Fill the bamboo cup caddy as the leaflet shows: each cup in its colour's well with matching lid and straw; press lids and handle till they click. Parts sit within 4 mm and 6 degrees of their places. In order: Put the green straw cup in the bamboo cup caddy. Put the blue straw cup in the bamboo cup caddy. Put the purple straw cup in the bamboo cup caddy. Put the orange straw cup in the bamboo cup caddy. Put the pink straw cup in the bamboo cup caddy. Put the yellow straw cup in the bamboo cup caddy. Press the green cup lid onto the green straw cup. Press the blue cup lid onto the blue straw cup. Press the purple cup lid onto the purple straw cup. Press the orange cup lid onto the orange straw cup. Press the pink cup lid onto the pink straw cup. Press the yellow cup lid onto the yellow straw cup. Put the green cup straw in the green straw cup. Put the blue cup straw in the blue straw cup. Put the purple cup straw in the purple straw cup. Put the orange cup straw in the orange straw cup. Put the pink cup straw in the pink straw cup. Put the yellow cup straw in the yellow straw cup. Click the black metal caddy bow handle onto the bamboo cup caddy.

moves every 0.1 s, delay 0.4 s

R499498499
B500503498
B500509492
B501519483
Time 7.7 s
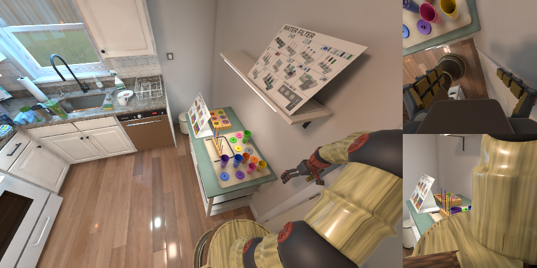C548 R637697332500600500600500499132e584554280

B501529475
B502538467
B502546459
B503554452
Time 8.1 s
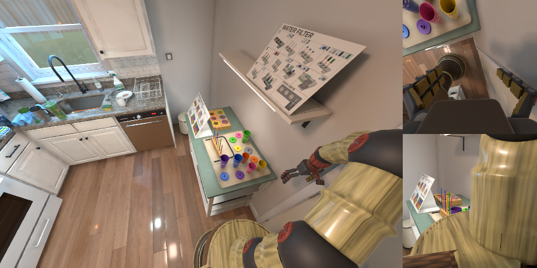C548 R636697332500600500600500499132e583554280

B504561446
B505567442
B505571438
B505573436
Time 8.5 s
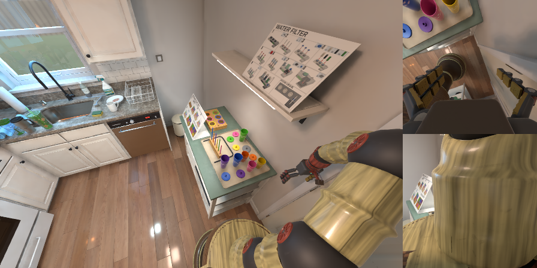C548 R636697332500600500600500499132e582554280

B506574434
B506575435
B505573436
B505570439
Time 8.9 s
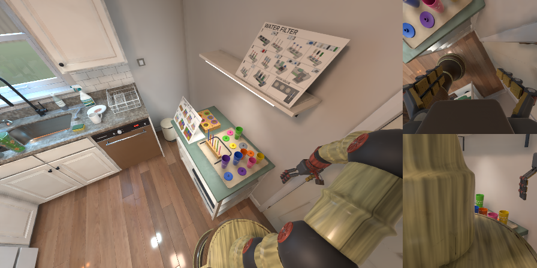C548 R637697332500600500600500499132e585554281

B504565443
B504560448
B503553454
B503545460
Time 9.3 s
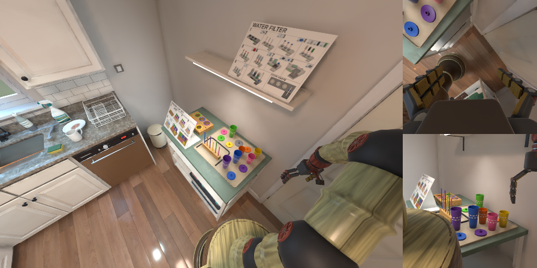C548 R637697332500600500600500499132e587554281

B502536468
B501526476
B500516485
B500508493
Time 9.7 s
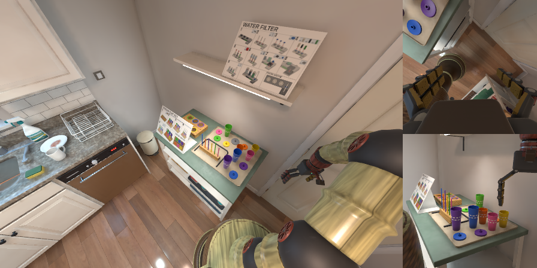C548 R638697332500600500600500499132e585554280

B501506496
B504510493
B507518487
B509527482
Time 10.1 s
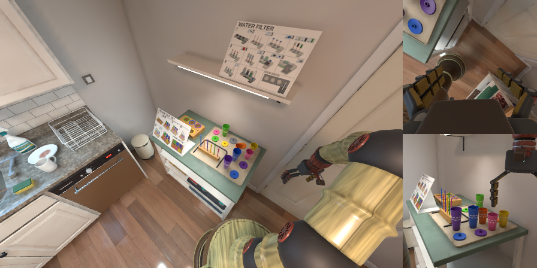C548 R638697332500600500600500499132e586554280

B512535476
B515541471
B517547466
B519554462
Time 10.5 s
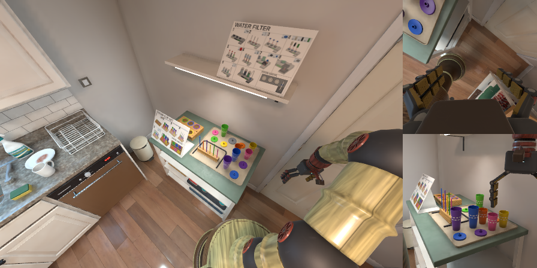C548 R636697332500600500600500499132e581554280

B521559458
B523563455
B525567453
B526570451
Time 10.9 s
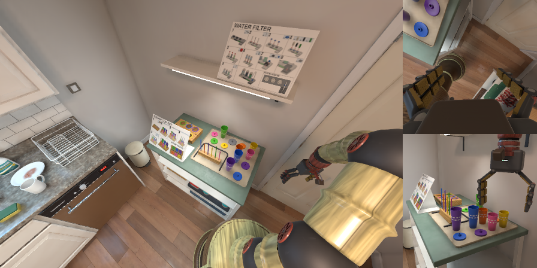C548 R637697332500600500600500499132e585554280

B527572449
B527573448
B527574448
B527573449
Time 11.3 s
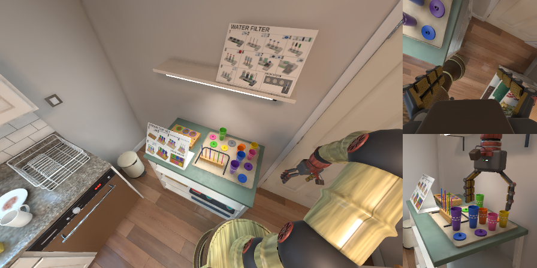C548 R637697333500600500600500499132e586554280

B527571450
B526568452
B524565454
B522562456
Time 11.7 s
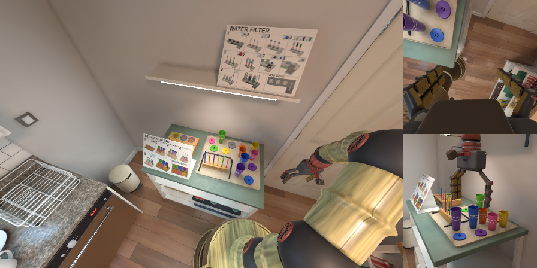C548 R637697332500600500600500499132e584554280

B520557460
B518551464
B516545468
B514538473
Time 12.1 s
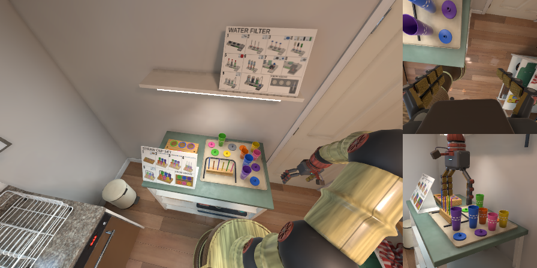C548 R638697332500600500600500499132e587554279

B511531478
B508524484
R501499498 B505516489
B503508495
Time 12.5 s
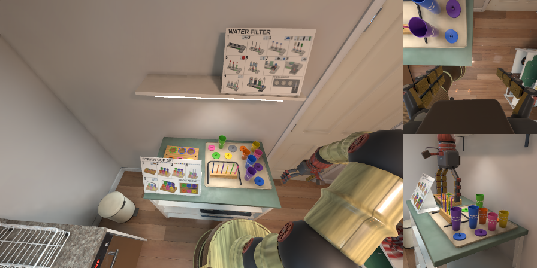C548 R638697332500600500600500499132e585554280

hold
hold
hold
hold
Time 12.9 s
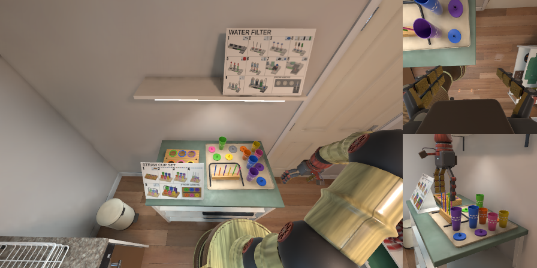C548 R638697332500600500600500499132e585554279

hold
hold
hold
hold
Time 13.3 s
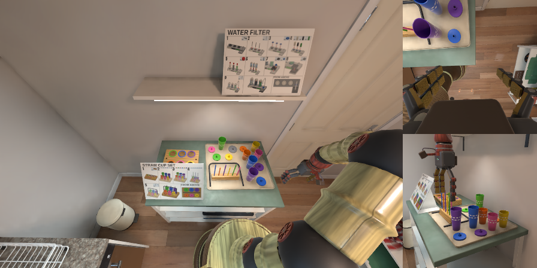C548 R637697332500600500600500499132e583554280

hold
R499501499
R498507499e501510502
R498514499e501518502
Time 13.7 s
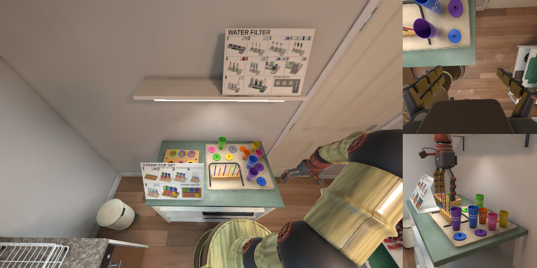C548 R637697332500600500600500499132e584554280

R498521499e501524502
R499525499e503526504
R499526499e504526504
R500522499e502524502
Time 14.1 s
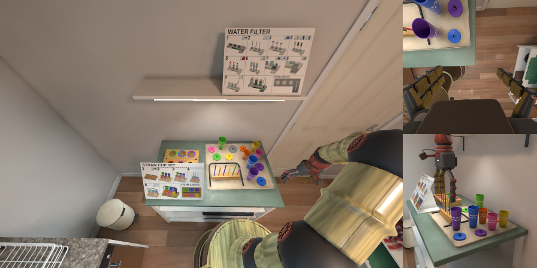C548 R637698332500600500600500499132e584553280

R500519499e501523501
R499520498e501523501
R498520498e501523502
R499519499e501523502
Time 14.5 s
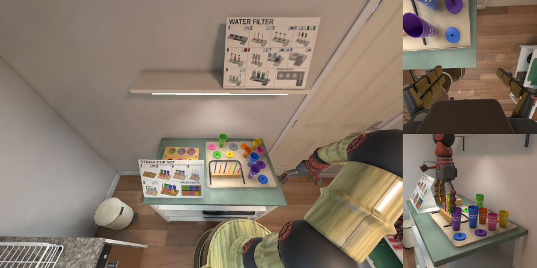C548 R637699332500600500600500499132e584555280

R499518500e501522502
R499519499e501522502
R499519499e501522502
R499519499e501522502
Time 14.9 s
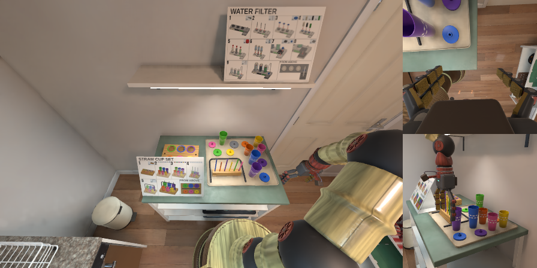C548 R637699332500600500600500499132e584554280

R499515499e500520501
R499509499e498515499
R499502499
hold
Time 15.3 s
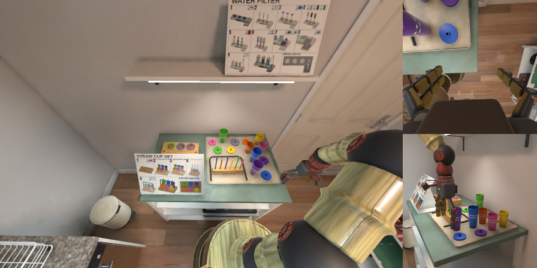C548 R637699332500600500600500499132e584554280

hold
hold
hold
R490497510500497500460
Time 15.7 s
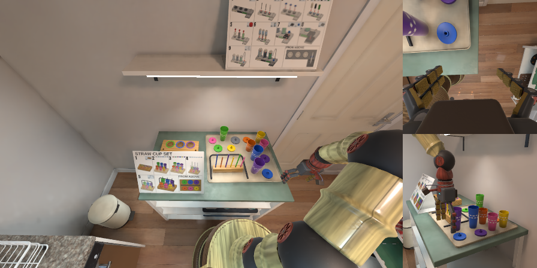C548 R637697332500600500600500499132e583554280

R481494522500493500460
R472490535500489500460
R469487541500486500500
R468485545501484500460
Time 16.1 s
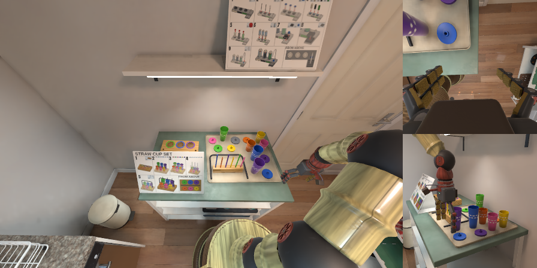C548 R637697332500600500600500499132e584555280

R468485545501483500463
R469484545501482500500
R468485544500481501500
R467487545500481501500
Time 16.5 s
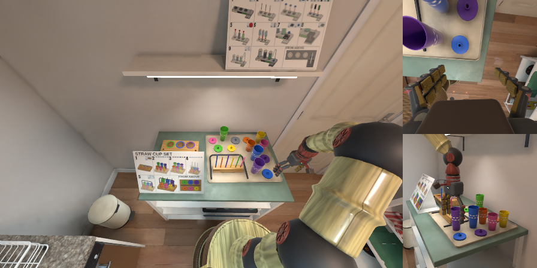C548 R625693349500600500598500518115e578554286

R466489545501481501500
R465491543501480501500
R465491542501480501500
R465492541501480500500
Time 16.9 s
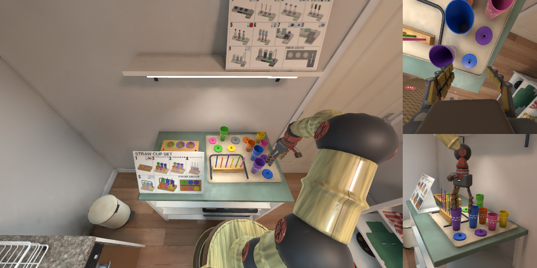C548 R614688365501600499592500540086e574555291

R464494540501481500500
R463495540501481500500
R463496540501480501500
R462497540501480501500
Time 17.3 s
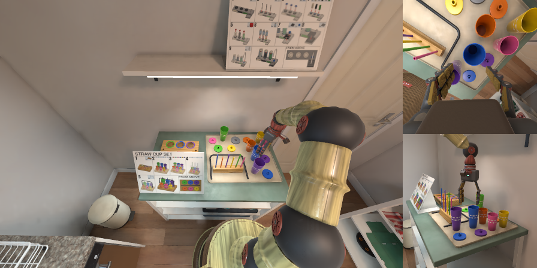C548 R599685384500600499575500566086e568558302

R462497540501481501500
R460498540501481500500
R460498540501481500500
R459499539500481500500
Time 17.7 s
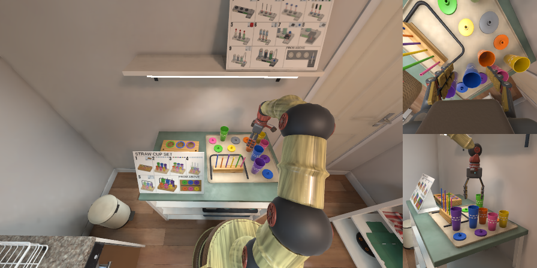C548 R584684401500600500554500584086e563563311

R459499539501482501500
R459500537501484501500
R461500535501485501500
R465500531501487500500
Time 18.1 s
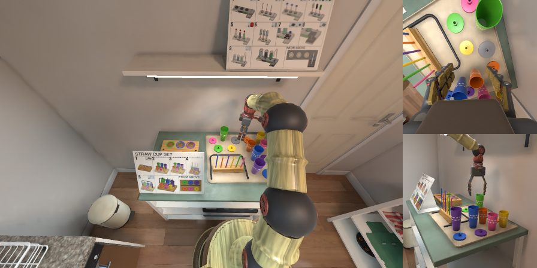C549 R570683415501600499533500594086e558568319

R471501526501490500500
R478500519501493501500
R485499513501495501500
R492498505
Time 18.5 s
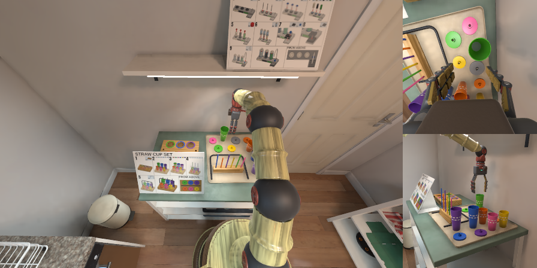C549 R552684431501600499509501600086e549580331

R498498501
hold
hold
hold
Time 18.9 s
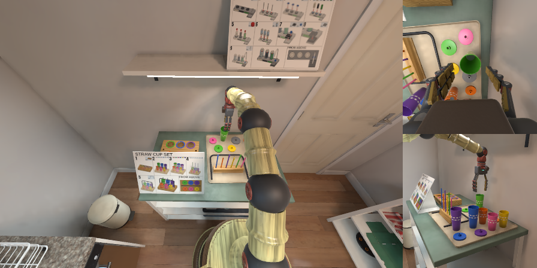C549 R545684437500600499501501600086e546586335

hold
R502497498
R502497497
hold
hold
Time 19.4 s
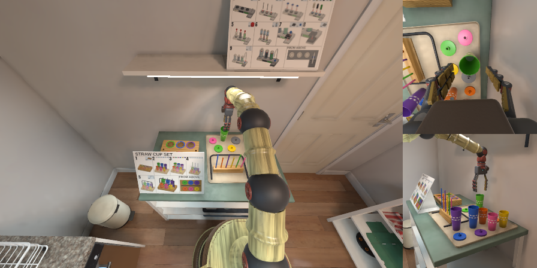C549 R545684438500600500501500600086e546586336

hold
R500510498
R500522497
R500531497
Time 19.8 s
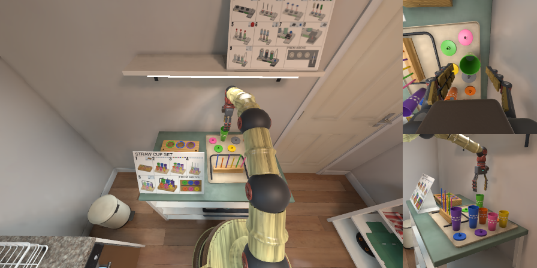C549 R545684437500600500502500600086e546585335

R500528499
R500523498
R501516498
R501507498
hold
